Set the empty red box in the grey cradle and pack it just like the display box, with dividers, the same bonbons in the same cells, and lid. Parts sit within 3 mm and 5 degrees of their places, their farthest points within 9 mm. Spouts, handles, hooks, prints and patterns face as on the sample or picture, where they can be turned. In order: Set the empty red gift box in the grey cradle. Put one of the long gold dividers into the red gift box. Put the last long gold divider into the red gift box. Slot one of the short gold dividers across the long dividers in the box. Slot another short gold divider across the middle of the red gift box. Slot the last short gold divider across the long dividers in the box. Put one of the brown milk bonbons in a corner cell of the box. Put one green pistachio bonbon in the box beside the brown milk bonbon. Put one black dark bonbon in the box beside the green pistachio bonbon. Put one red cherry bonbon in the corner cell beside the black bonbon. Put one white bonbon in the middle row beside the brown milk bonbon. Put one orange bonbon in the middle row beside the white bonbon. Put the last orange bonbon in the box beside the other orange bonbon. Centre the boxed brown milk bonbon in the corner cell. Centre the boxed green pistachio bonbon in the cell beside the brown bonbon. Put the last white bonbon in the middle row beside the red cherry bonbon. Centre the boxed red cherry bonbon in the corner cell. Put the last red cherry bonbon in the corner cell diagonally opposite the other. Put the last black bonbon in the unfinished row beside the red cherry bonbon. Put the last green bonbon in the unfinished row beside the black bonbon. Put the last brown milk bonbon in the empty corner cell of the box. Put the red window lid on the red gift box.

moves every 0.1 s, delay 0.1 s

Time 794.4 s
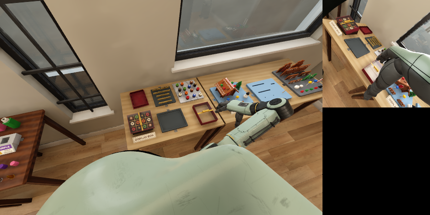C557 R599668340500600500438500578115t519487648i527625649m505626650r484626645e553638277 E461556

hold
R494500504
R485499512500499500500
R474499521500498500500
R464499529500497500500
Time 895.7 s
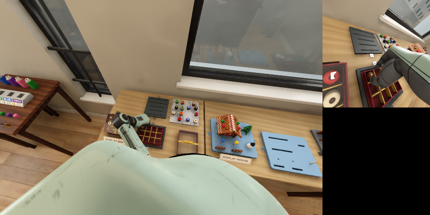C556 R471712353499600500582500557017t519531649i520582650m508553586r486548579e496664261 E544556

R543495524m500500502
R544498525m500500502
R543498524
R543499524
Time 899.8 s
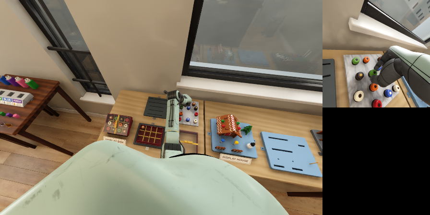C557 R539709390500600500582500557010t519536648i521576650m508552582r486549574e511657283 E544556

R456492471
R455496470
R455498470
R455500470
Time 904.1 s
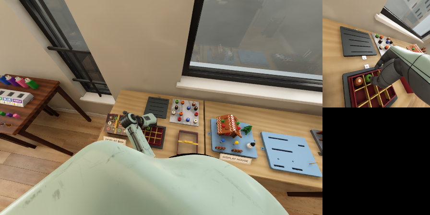C556 R483709354499600500582500557016t519532649i520582651m508551588r486548579e500665258 E544556

R537495532
R538497532
R538498532
R538499532
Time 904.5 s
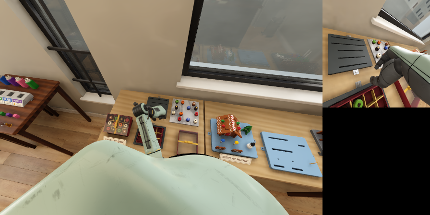C556 R501707369499600499582501557016t519532649i520582651m508552589r486548579e502663267 E544556

R538500532
R538501532
R537502532
R537502533
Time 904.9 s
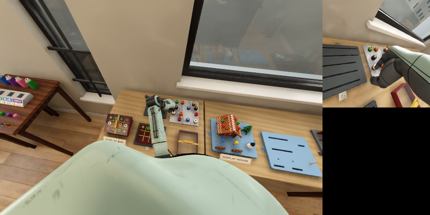C556 R516707381499600499582501557016t519532649i520582651m508552589r486548579e505660277 E544556

R537505532
R536509531
R528512524
R515515513
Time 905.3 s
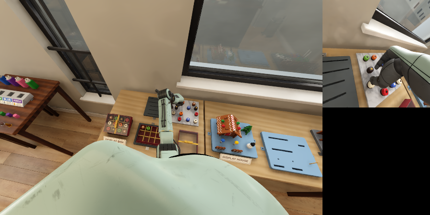C556 R532710395499600499582501557016t519532649i520582651m508552589r486548579e510654289 E544556

R505514504501500499500
hold
hold
hold
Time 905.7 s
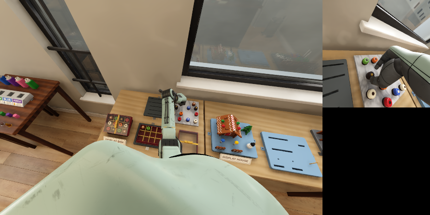C556 R534714397500600500582500557016t519532649i520582651m508552589r486548579e510654290 E544556

hold
R499505500
R499510500
R499511500
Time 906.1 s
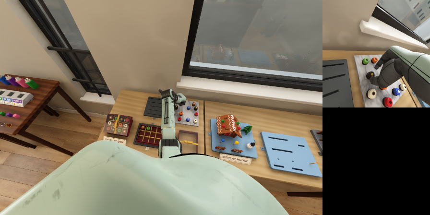C556 R534716397500600500582500557016t519532649i520582651m508552589r486548579e510654290 E544556

R500509500
R500506500
hold
hold
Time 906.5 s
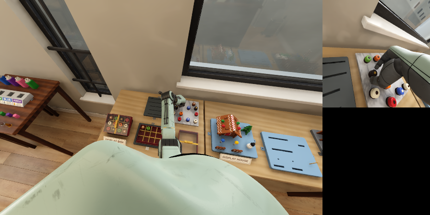C556 R534719397500600500582500557016t519532649i520582651m508552589r486548579e510653290 E544556

hold
Rt501503500i501494499
Rt500505500i501493499
Ri501494500
Rt500504500i500496500
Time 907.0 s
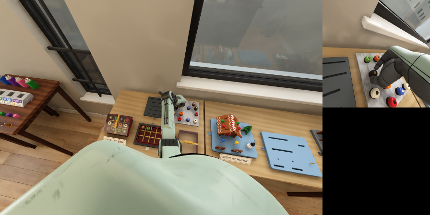C556 R534719397500600500582500557011t519535649i521577650m508552589r486548579e510653290 E544556

Rt500502499i500498499
Rt501504499i501496499m500500497r500500497
R500494499m500500496r500500496
R500483499t501505499i501495499
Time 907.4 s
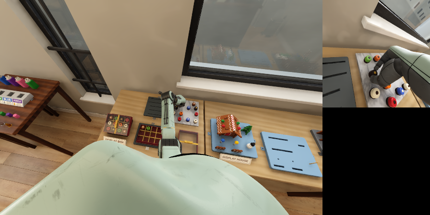C556 R534719397500600500582500557010t519535648i521576650m508552588r486548578e510654290 E544556

R494475493i500495499m500500496r500500497
R483472481m500500496r500500497
R473477470m500500496r500501497
R467486464
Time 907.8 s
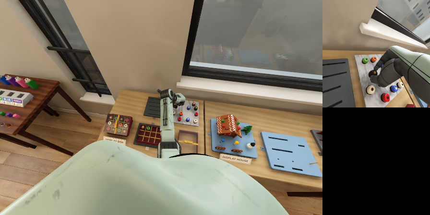C557 R529708392500600501582500557009t520535648i521575650m508552583r486549573e507657282 E544556

R464494461
R464497460
R464499460t500505499m500501499r500501499
R463501460
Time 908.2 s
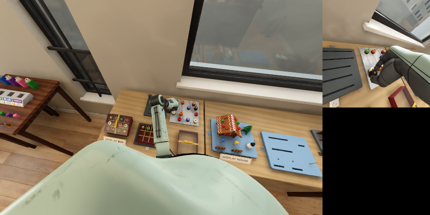C556 R513705375500600501582499557009t520535648i521575650m508552581r486549572e504663268 E544556

R463502459
R463502459
R464505461
R465510462
